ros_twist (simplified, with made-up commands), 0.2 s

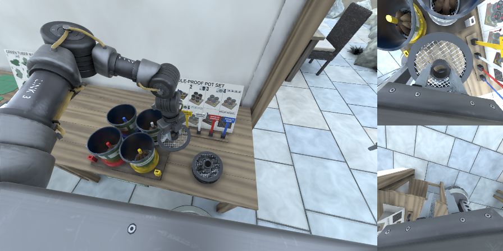R 411 -578 341, 0 0 -100, -91 -42 0, 26. L 460 128 218, 0 0 -100, 75 -66 0, 43. Base. Camera 124 11 751, 60 9 -80, 14 -99 0

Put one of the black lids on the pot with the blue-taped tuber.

right_twist: {linear: {x: 0.000, y: 0.000, z: 0.000}, angular: {x: 0.00, y: 0.00, z: 0.00}}
right_gripper: {position: 0.026}
left_twist: {linear: {x: 0.082, y: 0.221, z: 0.046}, angular: {x: 0.00, y: 0.00, z: 0.00}}
left_gripper: {position: 0.028}
cmd_vel: {linear: {x: 0.000, y: 0.000}, angular: {z: 0.00}}
